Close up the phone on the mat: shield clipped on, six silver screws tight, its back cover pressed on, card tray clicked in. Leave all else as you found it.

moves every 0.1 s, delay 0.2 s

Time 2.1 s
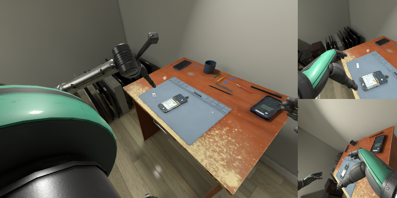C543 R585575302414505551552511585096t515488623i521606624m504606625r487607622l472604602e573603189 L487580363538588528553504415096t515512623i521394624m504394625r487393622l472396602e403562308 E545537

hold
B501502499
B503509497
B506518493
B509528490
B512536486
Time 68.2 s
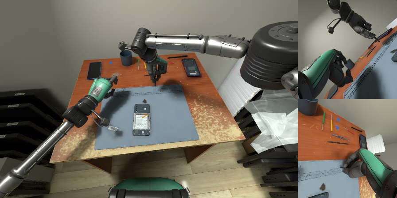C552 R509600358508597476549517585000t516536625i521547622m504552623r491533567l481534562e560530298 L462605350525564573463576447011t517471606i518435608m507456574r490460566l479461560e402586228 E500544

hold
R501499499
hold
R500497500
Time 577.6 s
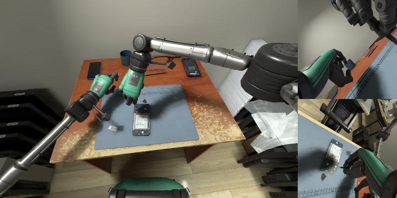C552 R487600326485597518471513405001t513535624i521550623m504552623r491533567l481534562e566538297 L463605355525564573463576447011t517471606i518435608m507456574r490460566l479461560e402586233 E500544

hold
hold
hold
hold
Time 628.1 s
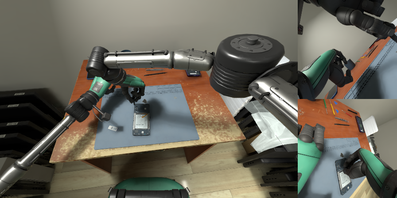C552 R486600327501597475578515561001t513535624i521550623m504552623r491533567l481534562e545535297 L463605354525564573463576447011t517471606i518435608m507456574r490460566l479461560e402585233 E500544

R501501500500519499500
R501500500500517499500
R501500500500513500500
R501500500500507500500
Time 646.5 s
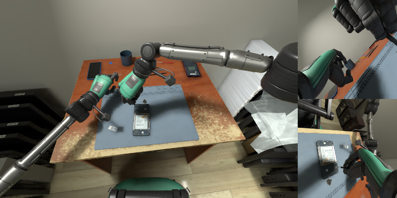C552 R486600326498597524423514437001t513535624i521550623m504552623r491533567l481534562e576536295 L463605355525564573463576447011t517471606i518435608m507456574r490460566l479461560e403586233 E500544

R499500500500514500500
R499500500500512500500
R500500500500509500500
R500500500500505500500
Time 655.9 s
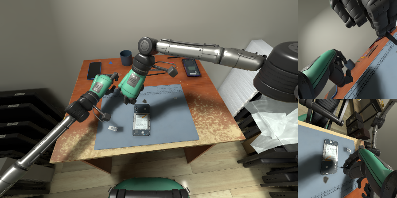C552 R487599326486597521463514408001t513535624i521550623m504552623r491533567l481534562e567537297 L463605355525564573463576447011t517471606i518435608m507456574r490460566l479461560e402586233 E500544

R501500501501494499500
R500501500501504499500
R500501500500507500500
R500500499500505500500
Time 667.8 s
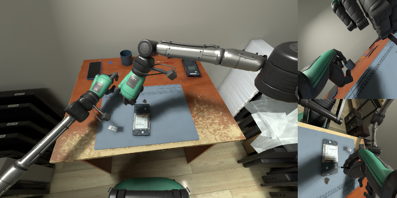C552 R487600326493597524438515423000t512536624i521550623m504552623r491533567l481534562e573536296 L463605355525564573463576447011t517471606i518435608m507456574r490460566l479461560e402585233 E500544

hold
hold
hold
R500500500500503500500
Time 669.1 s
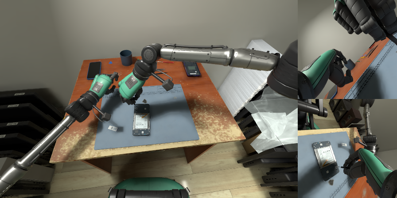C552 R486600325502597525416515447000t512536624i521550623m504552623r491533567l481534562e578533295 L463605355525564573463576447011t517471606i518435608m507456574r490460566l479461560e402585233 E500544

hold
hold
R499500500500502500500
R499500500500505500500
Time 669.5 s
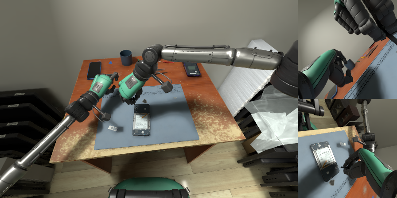C552 R486600325502597525415514450000t512536624i521550623m504552623r491533567l481534562e578533295 L463605355525564573463576447011t517471606i518435608m507456574r490460566l479461560e402585233 E500544

R499500500500508500500
R500500499500510499500
R500500500500510500500
R500499500500508500500
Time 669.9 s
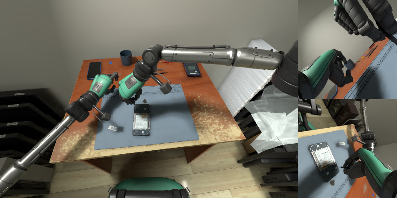C552 R486600325504597525410515458000t512536624i521550623m504552623r491533567l481534562e579532295 L463605355525564573463576447011t517471606i518435608m507456574r490460566l479461560e402585233 E500544

hold
R500500500
hold
hold
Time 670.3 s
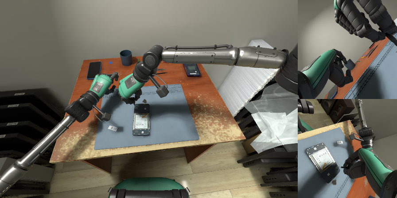C552 R486600325506597524408515465000t512536624i521550623m504552623r491533567l481534562e579531295 L463605355525564573463576447011t517471606i518435608m507456574r490460566l479461560e402585233 E500544

hold
R499498499500501500500
R499497500
R499496500500498500500
R500497500500492500500e497499501
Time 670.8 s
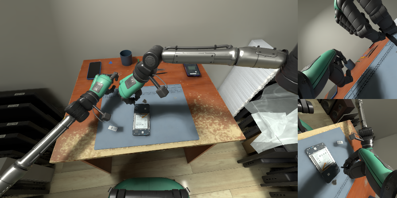C552 R486600325506597524407515466000t512536624i521550623m504552623r491533567l481534562e579531295 L463605355525564573463576447011t517471606i518435608m507456574r490460566l479461560e402585233 E500544

R501498499500484500500
R502499500500476500500
R503500500500465500500
R503500501500458500500e480511504
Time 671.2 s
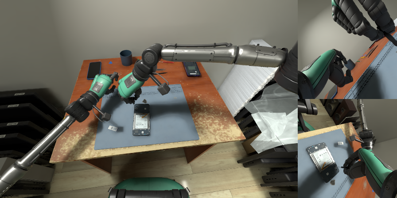C552 R486599325503597525414515452000t512536624i521550623m504552623r491533567l481534562e578532295 L463605355525564573463576447011t517471606i518435608m507456574r490460566l479461560e402585233 E500544

R502500501500454500500
R502500501500454500500
R502500501500460500500e471501505
R502500501500469500500
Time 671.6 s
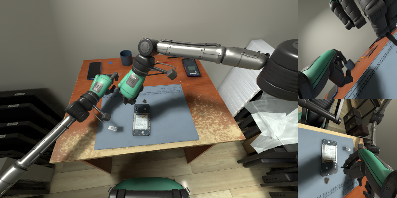C552 R486599326489597522454515413000t512536624i521550623m504552623r491533567l481534562e568537297 L462605355525564573463576447011t517471606i518435608m507456574r490460566l479461560e402585233 E500544

hold
R500500500500496500500
R500500500501504500500
R500501500500507500500
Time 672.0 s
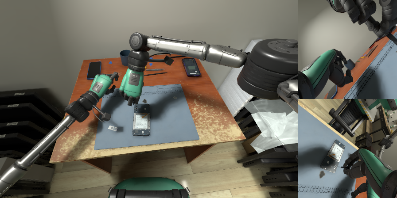C552 R487599326481597517487514402000t512536624i521550623m504552623r491533567l481534562e563536298 L463605354525564573463576447011t517471606i518435608m507456574r490460566l479461560e402585233 E500544

hold
hold
hold
R501501499501502500500
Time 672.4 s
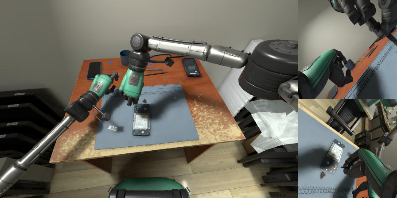C552 R487599326482597518481514403000t512536624i521550623m504552623r491533567l481534562e564536298 L463605355525564573463576447011t517471606i518435608m507456574r490460566l479461560e402585233 E500544

R503502499501504500500
R503502500
hold
hold
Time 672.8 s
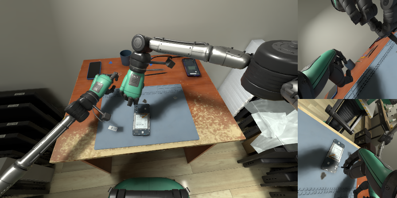C552 R488600326483597519477515404000t512536624i521550623m504552623r491533567l481534562e566537297 L463605354525564573463576447011t517471606i518435608m507456574r490460566l479461560e402585233 E500544

hold
R500499499500502500500
R500499499500504500500
hold
hold
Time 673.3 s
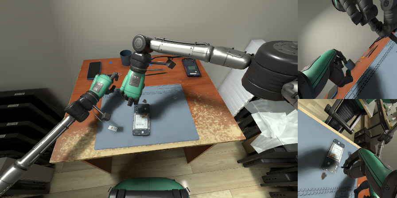C552 R488600326484597520475515404000t512536624i521550623m504552623r491533567l481534562e566537297 L463605354525564573463576447011t517471606i518435608m507456574r490460566l479461560e402585233 E500544

hold
R501500500500502500500
R501500500500504500500
hold
hold
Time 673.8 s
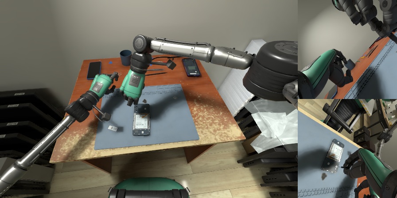C552 R488600326484597520472515405000t512536624i521550623m504552623r491533567l481534562e567537297 L463605354525564573463576447011t517471606i518435608m507456574r490460566l479461560e402585233 E500544

R499500499
R499501499
hold
hold
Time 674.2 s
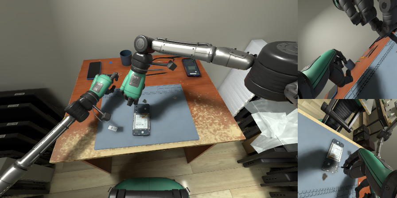C552 R488600326484597520471515406000t512536624i521550623m504552623r491533567l481534562e567537297 L463605355525564573463576447011t517471606i518435608m507456574r490460566l479461560e402585233 E500544

hold
hold
hold
hold
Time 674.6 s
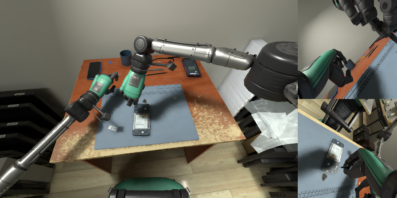C552 R488600326484597520471515406000t512536624i521550623m504552623r491533567l481534562e567537297 L463605355525564573463576447011t517471606i518435608m507456574r490460566l479461560e402585233 E500544

hold
hold
hold
hold
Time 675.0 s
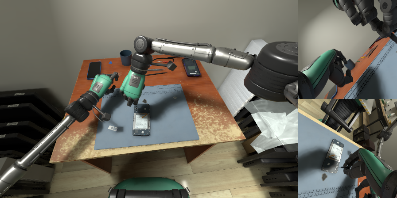C552 R488600326484597520471515406000t512536624i521550623m504552623r491533567l481534562e567537297 L463605355525564573463576447011t517471606i518435608m507456574r490460566l479461560e402585233 E500544

hold
R500499500
hold
R500499500500501500500
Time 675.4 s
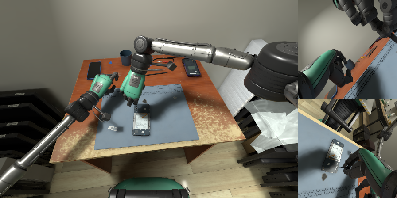C552 R488600326484597520471515406000t512536624i521550623m504552623r491533567l481534562e567537297 L463605355525564573463576447011t517471606i518435608m507456574r490460566l479461560e402585233 E500544

R500499500500502500500
R500499500500503500500
hold
R500500500500501500500
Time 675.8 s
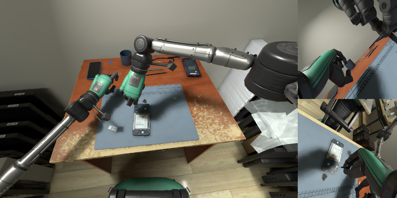C552 R488600326485597521469515406000t512536624i521550623m504552623r491533567l481534562e568537297 L463605354525564573463576447011t517471606i518435608m507456574r490460566l479461560e402585233 E500544

hold
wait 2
R500500499500502500500
R500500499500504500500
hold
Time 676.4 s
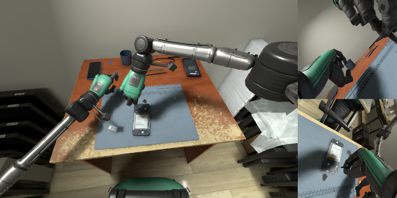C552 R488600326485597521467515407000t512536624i521550623m504552623r491533567l481534562e568537297 L463605354525564573463576447011t517471606i518435608m507456574r490460566l479461560e402585233 E500544

hold
hold
R500499500500502500500
R500499500500504500500
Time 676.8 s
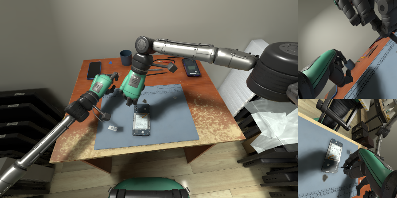C552 R488600326486597521464515408000t512536624i521550623m504552623r491533567l481534562e569537297 L463605355525564573463576447011t517471606i518435608m507456574r490460566l479461560e402585233 E500544

hold
hold
R500500499
hold
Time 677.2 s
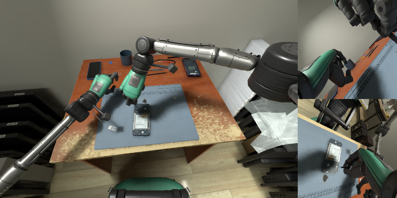C552 R488600326487597522461515409000t512536624i521550623m504552623r491533567l481534562e569537297 L463605354525564573463576447011t517471606i518435608m507456574r490460566l479461560e402585233 E500544

hold
R500500500500502500500e501496500
R500499500500504500500
hold
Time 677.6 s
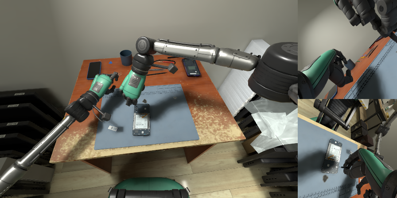C552 R488600325487597522459515410000t512536624i521550623m504552623r491533567l481534562e570537297 L463605355525564573463576447011t517471606i518435608m507456574r490460566l479461560e402585233 E500544

R500500499
hold
hold
hold
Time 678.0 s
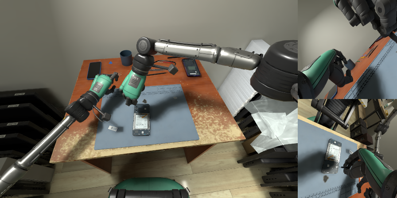C552 R488600325487597522458515411000t512536624i521550623m504552623r491533567l481534562e570536297 L463605355525564573463576447011t517471606i518435608m507456574r490460566l479461560e402586233 E500544

hold
hold
hold
R500499500500502500500
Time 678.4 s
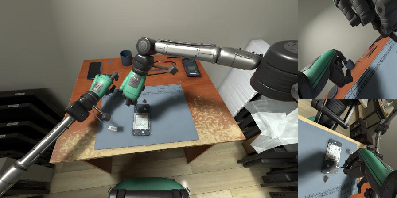C552 R488600325487597522458515411000t512536624i521550623m504552623r491533567l481534562e570536297 L463605355525564573463576447011t517471606i518435608m507456574r490460566l479461560e402586233 E500544

R500499500500504500500
hold
hold
hold
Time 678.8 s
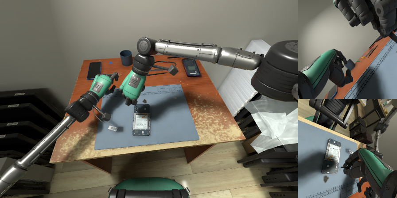C552 R488600325488597523455515412000t512536624i521550623m504552623r491533567l481534562e571536296 L463605355525564573463576447011t517471606i518435608m507456574r490460566l479461560e402585233 E500544

R500500500
R500501500
hold
hold
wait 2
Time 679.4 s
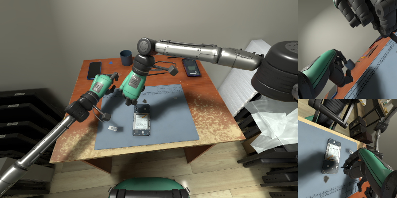C552 R488600325488597523455515412000t512536624i521550623m504552623r491533567l481534562e571536296 L463605355525564573463576447011t517471606i518435608m507456574r490460566l479461560e402586233 E500544

hold
hold
R500499500
R500499499500501500500
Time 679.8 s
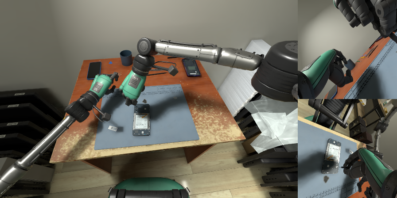C552 R488600325488597523455515412000t512536624i521550623m504552623r491533567l481534562e571536296 L463605355525564573463576447011t517471606i518435608m507456574r490460566l479461560e402586233 E500544

R500499499500502500500
R500499500500503500500
R500500500500503500500
R500500500
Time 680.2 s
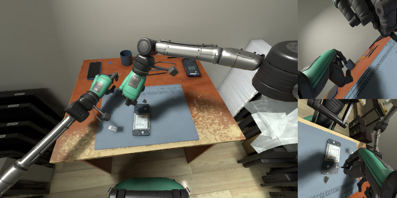C552 R488600325489597523452515413000t512536624i521550623m504552623r491533567l481534562e571536296 L463605355525564573463576447011t517471606i518435608m507456574r490460566l479461560e402586233 E500544

hold
hold
R500499500500502500500
R500499499500503500500
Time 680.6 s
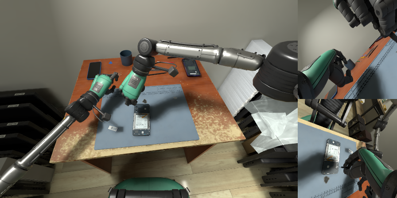C552 R488600325489597523451515414000t512536624i521550623m504552623r491533567l481534562e572536296 L463605355525564573463576447011t517471606i518435608m507456574r490460566l479461560e402586233 E500544

R500500499500503500500
hold
R500500500
hold
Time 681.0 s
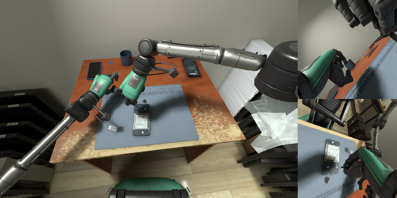C552 R488600325490597523449515416000t512536624i521550623m504552623r491533567l481534562e572536296 L463605355525564573463576447011t517471606i518435608m507456574r490460566l479461560e402586233 E500544

hold
R500499500500502500500
R500499499500503500500
R500499499500503500500
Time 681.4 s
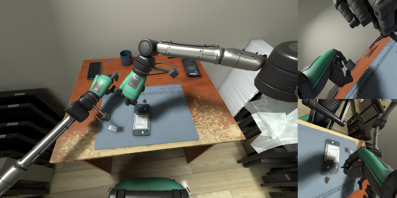C552 R488600325490597523448515416000t512536624i521550623m504552623r491533567l481534562e573536296 L463605355525564573463576447011t517471606i518435608m507456574r490460566l479461560e402585233 E500544

R500500500
hold
hold
hold
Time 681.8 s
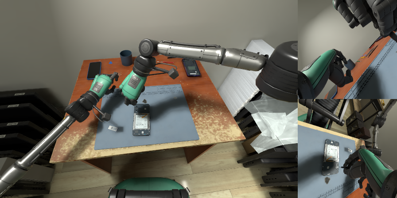C552 R488600325491597524446515417000t512536624i521550623m504552623r491533567l481534562e573536296 L463605355525564573463576447011t517471606i518435608m507456574r490460566l479461560e402586233 E500544

R500500499
R500501499
hold
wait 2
R500499500
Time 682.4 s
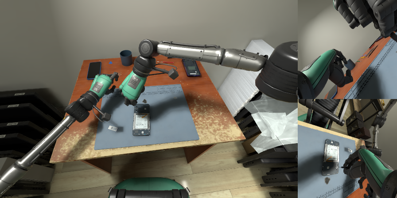C552 R488600325491597524446515417000t512536624i521550623m504552623r491533567l481534562e573536296 L463605355525564573463576447011t517471606i518435608m507456574r490460566l479461560e402586233 E500544

hold
R500499500500501500500
R500499500500502500500
R500499500500502500500
R500500500500502500500
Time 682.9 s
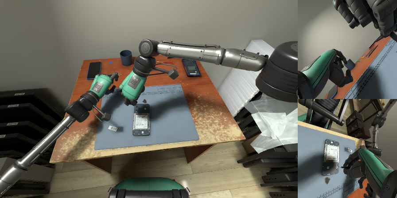C552 R488600325491597524445515418000t512536624i521550623m504552623r491533567l481534562e573536296 L463605355525564573463576447011t517471606i518435608m507456574r490460566l479461560e402586233 E500544

hold
R500500500500501500500
hold
hold
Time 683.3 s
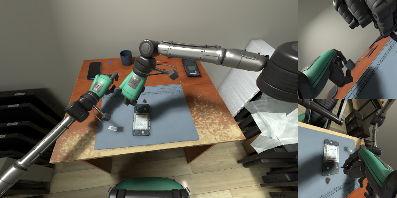C552 R488600325492597524443515419000t512536624i521550623m504552623r491533567l481534562e574536296 L463605355525564573463576447011t517471606i518435608m507456574r490460566l479461560e402586233 E500544

hold
hold
R500499499500502500500
R500499499500504500500
hold
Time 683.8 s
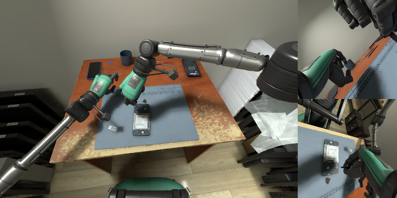C552 R488600325492597524443515419000t512536624i521550623m504552623r491533567l481534562e574536296 L463605355525564573463576447011t517471606i518435608m507456574r490460566l479461560e402586233 E500544

R500500500
hold
hold
R499500500500502500500
R499500500500504500500
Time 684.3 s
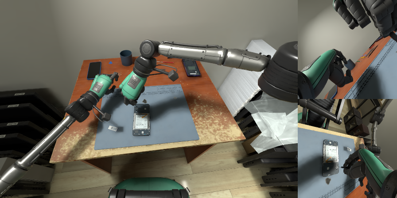C552 R488600325493597524440515421000t512536624i521550623m504552623r491533567l481534562e574536296 L463605355525564573463576447011t517471606i518435608m507456574r490460566l479461560e402586233 E500544

hold
hold
hold
R500499499500502500500
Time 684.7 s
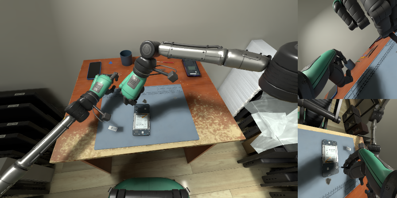C552 R487600325493597524437515424000t512536624i521550623m504552623r491533567l481534562e575536296 L463605355525564573463576447011t517471606i518435608m507456574r490460566l479461560e402586233 E500544

R500499499500503500500
R500499499500503500500
R500500500
hold
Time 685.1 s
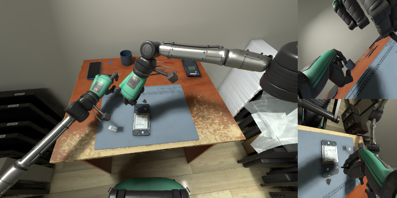C552 R487600325494597524435515425000t512536624i521550623m504552623r491533567l481534562e575536295 L463605355525564573463576447011t517471606i518435608m507456574r490460566l479461560e402585233 E500544

hold
hold
R500499500500502500500e501496500
R500499500500504500500
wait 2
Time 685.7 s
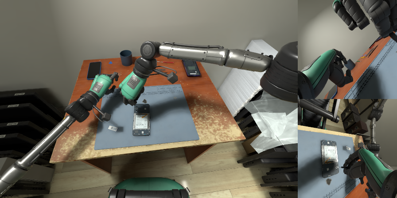C552 R487600325495597525433515428000t512536624i521550623m504552623r491533567l481534562e576535295 L463605355525564573463576447011t517471606i518435608m507456574r490460566l479461560e402585233 E500544

hold
R500500500
hold
R500501499
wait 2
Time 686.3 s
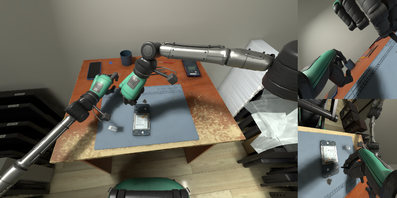C552 R487600325495597525432515428000t512536624i521550623m504552623r491533567l481534562e576535295 L463605355525564573463576447011t517471606i518435608m507456574r490460566l479461560e403586233 E500544

hold
hold
R500501501
hold
R500501500
